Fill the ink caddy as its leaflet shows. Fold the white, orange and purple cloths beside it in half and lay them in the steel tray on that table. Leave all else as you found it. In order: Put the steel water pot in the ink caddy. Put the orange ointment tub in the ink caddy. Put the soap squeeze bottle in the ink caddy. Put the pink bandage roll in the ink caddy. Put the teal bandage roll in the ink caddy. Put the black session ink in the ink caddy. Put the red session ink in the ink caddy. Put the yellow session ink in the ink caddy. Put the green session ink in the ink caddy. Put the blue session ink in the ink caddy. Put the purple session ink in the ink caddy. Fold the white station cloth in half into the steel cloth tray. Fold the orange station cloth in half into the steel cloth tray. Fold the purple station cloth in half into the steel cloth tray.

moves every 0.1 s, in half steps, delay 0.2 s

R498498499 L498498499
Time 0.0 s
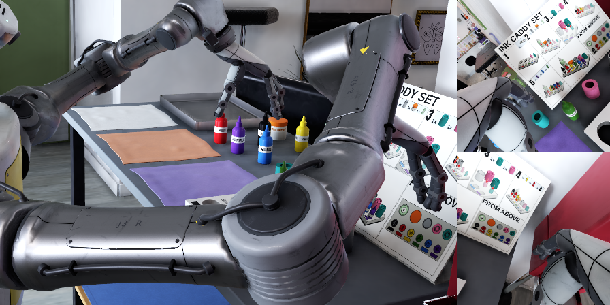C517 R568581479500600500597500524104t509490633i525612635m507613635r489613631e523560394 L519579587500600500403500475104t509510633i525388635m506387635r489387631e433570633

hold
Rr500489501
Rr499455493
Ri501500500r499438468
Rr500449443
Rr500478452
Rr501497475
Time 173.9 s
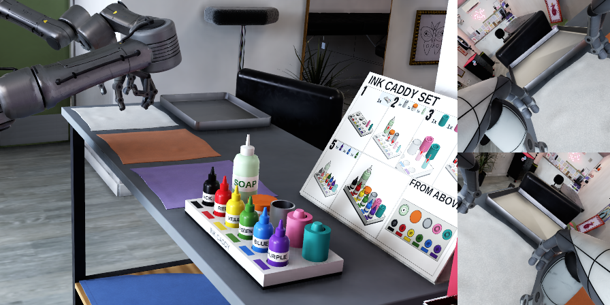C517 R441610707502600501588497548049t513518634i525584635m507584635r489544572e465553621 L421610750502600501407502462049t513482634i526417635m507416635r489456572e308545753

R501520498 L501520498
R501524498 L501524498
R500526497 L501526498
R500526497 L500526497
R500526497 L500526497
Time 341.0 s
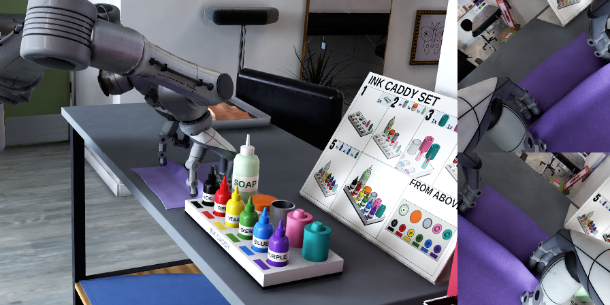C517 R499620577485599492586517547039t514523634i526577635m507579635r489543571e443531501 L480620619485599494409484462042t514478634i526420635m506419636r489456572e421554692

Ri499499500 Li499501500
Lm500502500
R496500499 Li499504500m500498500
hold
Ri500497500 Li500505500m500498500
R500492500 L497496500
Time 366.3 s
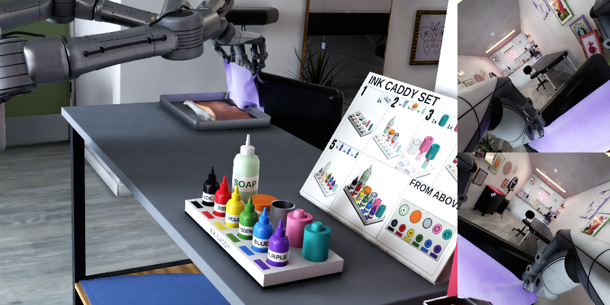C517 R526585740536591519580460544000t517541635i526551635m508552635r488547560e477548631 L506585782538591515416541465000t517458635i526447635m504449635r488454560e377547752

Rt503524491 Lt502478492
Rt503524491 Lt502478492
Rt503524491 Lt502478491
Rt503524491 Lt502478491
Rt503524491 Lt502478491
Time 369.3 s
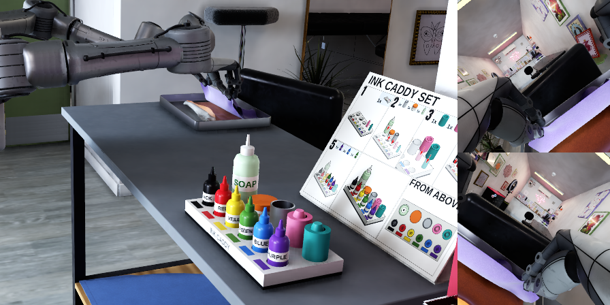C517 R509603731539590521579456543000t517541635i526551635m508552635r488547560e483554623 L489603774541590517417544465000t517458635i527447635m504449635r488454560e359562763

R480510487501500498500t503524491 L480510487t502478491
R482510487t503524491 L481510488501500498500t502478492
R482512487t503524491 L481510488t502478492
R480510487t503524491 L480510490t502478492
R480510487t503524491 L478512489t502478491
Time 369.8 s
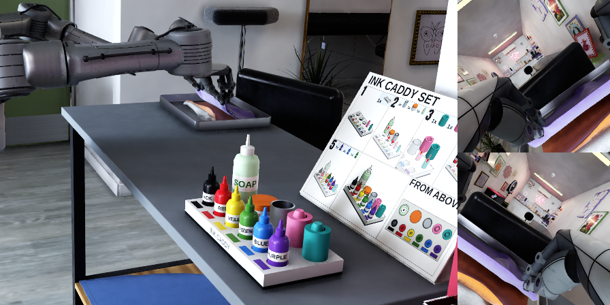C517 R504607728539589522578455543000t517541635i526551635m508552635r488547560e483556622 L484607771541590517417544465000t517458635i526447635m504449635r488454560e354565764

R480510487t503524491 L478510489t502478491
R480510487t503524491 L478510489t502478491e490506503
R481508488t503524491 L483508490t502478491e489506502
R486506489500500497500t503524491 L486506492501500498500t502478491e492504501
R490504493t503524491 L489506494t502478492e494506501
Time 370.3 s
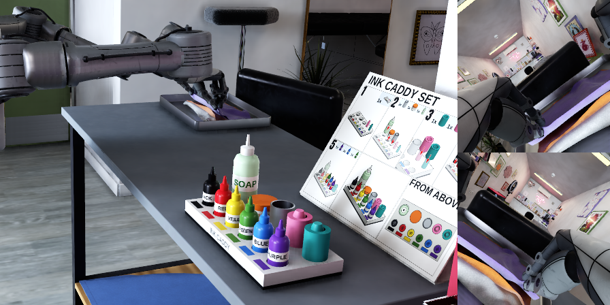C517 R499610726539589522578455543000t517541635i526551635m508552635r488547560e484556621 L479610768541589517418545465000t517458635i527447635m504449635r488454560e349567765

R495500496500500500500t503524491 Lt502478492
Rt503524491 Lt502478492
Rt503524491 Lt502478491
Rt503524491 Lt502478491
Rt502521492i497493497m498494496r501499501 Lt502481492i497509496m502507495r501500501
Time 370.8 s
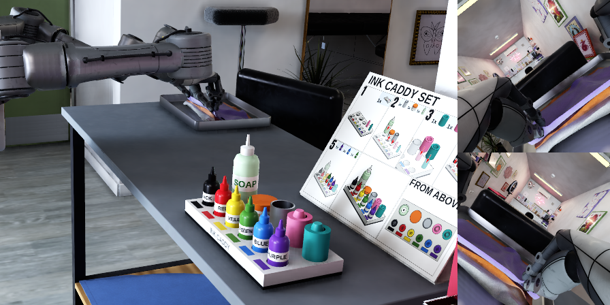C517 R497611725540589521578455543000t517541635i526551635m508552635r488547560e484557621 L477611768542589518418546466000t517458635i527447635m504449635r488454560e348568766

Rt500508496i500505501m499504499r501498504 Lt500494496i499498499m502497498r501501504
Rt499493499i501519503m499516501r501497507 Lt498508499i500485501m502483500r500500507
Rt498488499i500518501m500519501r500499506 L500496497t498514500i499485500m500480501r500502509
Rt498485501i500517499m500516501r500499506 Lt497515501i499485500m500483501r500502507
Rt499492500i499508498m500507500r500499505 Lt499507501m500493501
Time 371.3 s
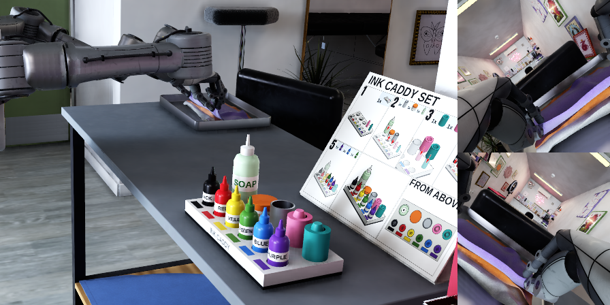C517 R497611725540589521578455543006t517539634i526561637m507562635r490544566e484557621 L477611768542589518418545466007t517461633i526438636m507438634r489454566e347568766

Lt500502500i500497500
hold
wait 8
R502498494 L501498496
L502498494
hold
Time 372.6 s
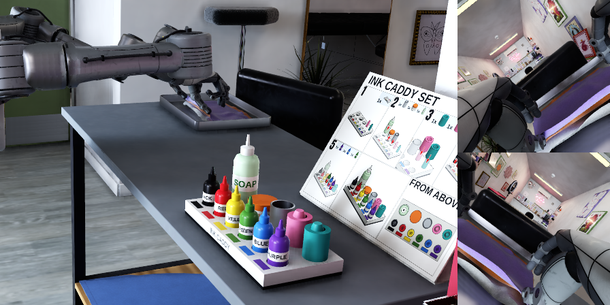C517 R497611725540589521578455543028t515528634i525573635m507573635r490543572e484557621 L477611768542589518418545466028t515472634i526428635m507427636r489456571e348568766

hold
hold
R492492494499500502500t499496500i500504500m500504500 L492492494499500502500t499503500i500496500m500497499
R487484490t499492500i500508500m500508500 L486484492498500503500t499507500i500493500m500494499
R483476490498500506500t498490500i500510500m500510500 L481474488498500506500t498509500i500490500m500491500
R481472488496500509500t498489500i500511500m500510500 L482470487497500510500t498510500i500490500m500490500
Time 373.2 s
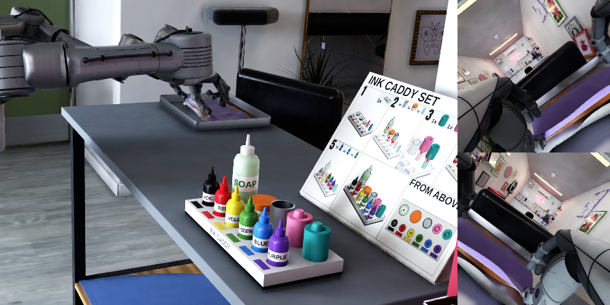C517 R497611724539589521578455543033t515526634i525575635m507576635r490543572e484556620 L476611767541589517417545465032t515473634i526425635m507425635r489456571e347566766

R486468489494500511500t498489500i500511500m500510500 L484468491496500512500t498511500i500490500m500489500
R490468493494500511500t499491500i500509500m500509500 L490468493496500512500t498510500i500491500m500490500
R494468495493500512500t499495500 L492470494495500514500i500494500
R494468495493500512500 L495468494495500514500
R495470494493500512500 L494468495495500514500
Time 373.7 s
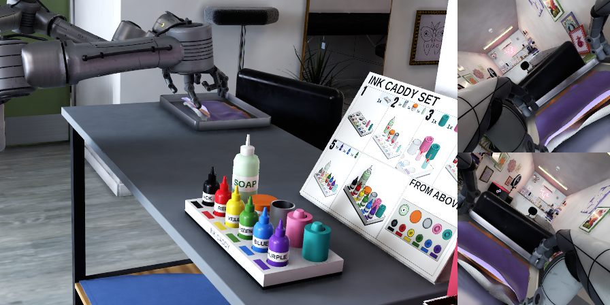C517 R493604722532593517582463545065t512510634i525592635m507592635r490543572e484551619 L472604765534593514414536464064t512489634i526409635m507409635r489456571e346555766

R492470494493500512500 L492466494495500514500
R492468494493500512500 L492466494495500514500e513452490
R492468494493500512500 L493468492496500512500e514452488
R494470495495500514500 L495468494496500512500e517460488
R494472495496500512500 L495470494495500514500
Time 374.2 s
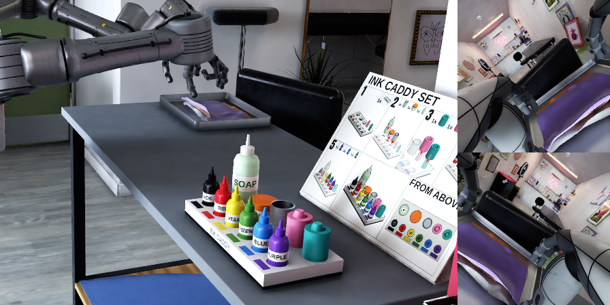C517 R491596721522597511585476547068t512509634i525593635m507593635r490543572e483546619 L470596764522597509410524463067t512491634i526408635m507407635r489456571e348543764

R495470494494500511500 L495468494495500514500
R495470494494500511500 L494470495496500512500
R494476495496500509500 L494476495497500510500
R495484496497500508500 L496484495
L498490496500500503500
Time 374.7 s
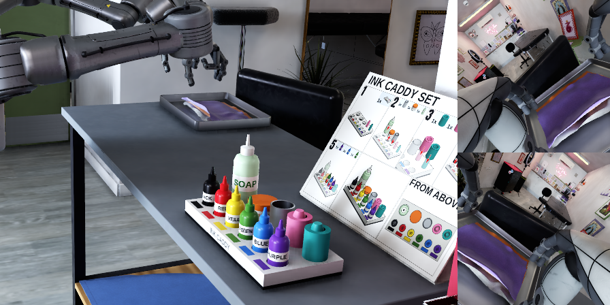C517 R489589720511599506587487547068t512509634i525593635m507593635r490543572e483543619 L468589763512599504408513462067t512491634i526408635m507407635r489456571e350535761

hold
hold
hold
R494494491t500497500i500503500m500503500 L494494495t500503500i500497500m500497500
R489490484t499494500i500506500m500506500 L486490492499500502500t499506500i500493500m500493500
R482484477t499491499i500509500m500509500 L476484489t499509500i500490500m500491500
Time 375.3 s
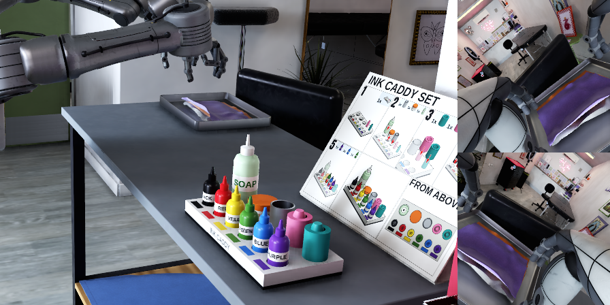C517 R489588720509599505587490548068t512509634i525593635m507593635r490543572e483543619 L468588763510599504408511462067t512491634i526408635m507407635r489456571e350534761

R476480469t498490499i500510500m500510500 L468480486t498510500i500490500m500490500
R472478464499500502500t498489500i500510501m500511500e506496485 L462476484t498511500i500490500m500490500
R469476461t498490500m500510500 L460476483t499510499m500490500
R469478461i500505499 L459476481500500503500i500494499
R469476461499500502500 L459478481
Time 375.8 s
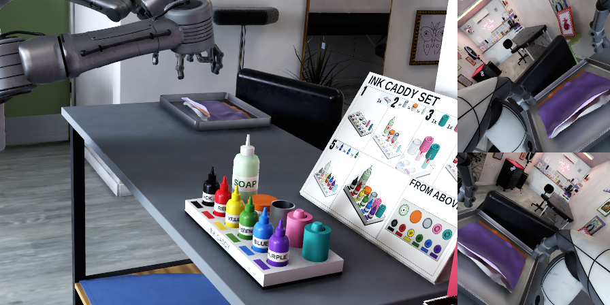C517 R483584713509599505587490547099t509493634i526609636m507608635r490543572e484540614 L461584760510599504408510462098t509506634i526392636m507392635r489456571e342531762

R471476463 L458476483e470482497
R469476461498500503500 L458476483498500503500e471480496
R469478461 L459476481
R470476460 L460476483
R469476461 L460476483
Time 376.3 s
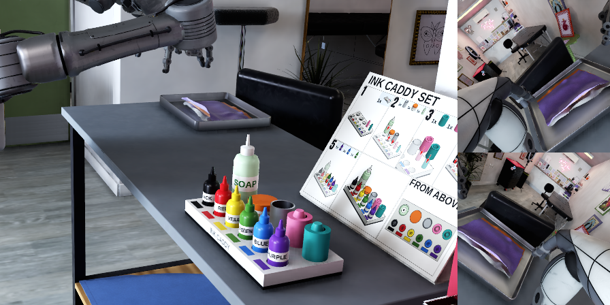C517 R476579705508600505587491548104t509490633i525608636m507613635r490543572e485537610 L451579756508600503408509462104t509510633i526387635m507388635r489456571e335528761

R471476463 L460476483
R474480468496500502500 L465480486
R478484473 L471482488500500503500
R486488479499500502500 L482488491
R492492487 L489492492499500502500
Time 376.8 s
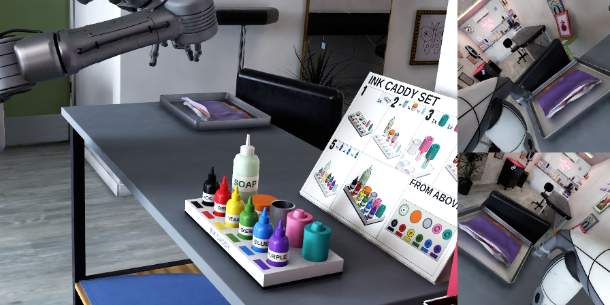C517 R468573695507600503587492548104t509490633i525608636m507613635r490543572e485532605 L440573752508600503408508461104t509510633i526387635m507388635r489456571e325525760

R496496492 L494496495
L497496498
hold
hold
hold
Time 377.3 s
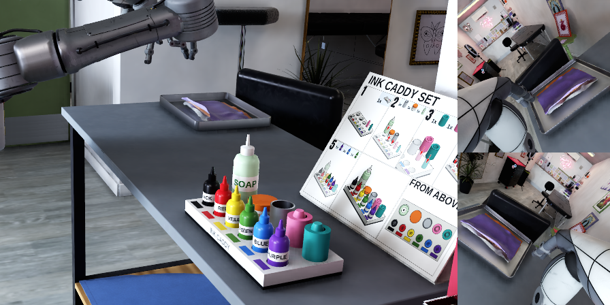C517 R466572693506600503588493548104t509490633i525608636m507613635r490543572e485532604 L438572751507600502408507461104t509510633i526387635m507388635r489456571e323524760

hold
hold
hold
hold
hold
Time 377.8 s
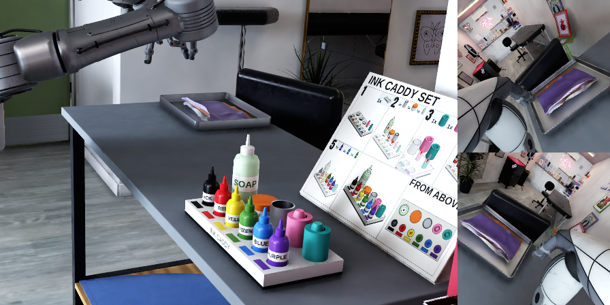C517 R466572693506600503588493548104t509490633i525608636m507613635r490543572e485532604 L438572751507600502408507461104t509510633i526387635m507388635r489456571e323524760

hold
hold
hold
hold
hold
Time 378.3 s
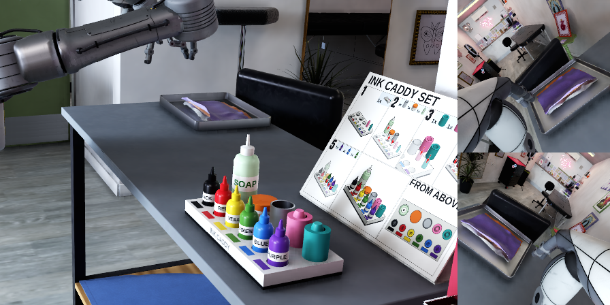C517 R466572693506600503588493548104t509490633i525608636m507613635r490543572e485532604 L438572751507600502408507461104t509510633i526387635m507388635r489456571e323524760

done
